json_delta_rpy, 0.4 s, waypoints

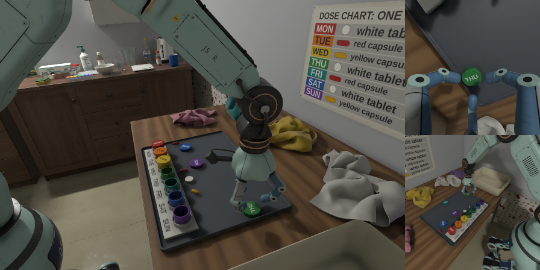R 455 -233 820, 0 1 -100, 96 27 0, 47, tips 0 -31 132, 28 15 132, -27 15 132. Camera 157 -511 1220, 47 74 -48, 83 -56 -6

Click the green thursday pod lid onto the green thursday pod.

{"arm": {"position": {"x": 1.8, "y": -4.1, "z": -28.2}, "rotation": {"roll": -0.4, "pitch": -0.3, "yaw": -0.2}, "thumb": {"thumb_x": 0.0, "thumb_y": -0.1, "thumb_z": 0.0}, "index": {"index_x": -0.1, "index_y": -0.6, "index_z": -0.1}, "middle": {"middle_x": 0.5, "middle_y": 0.0, "middle_z": -0.1}}}
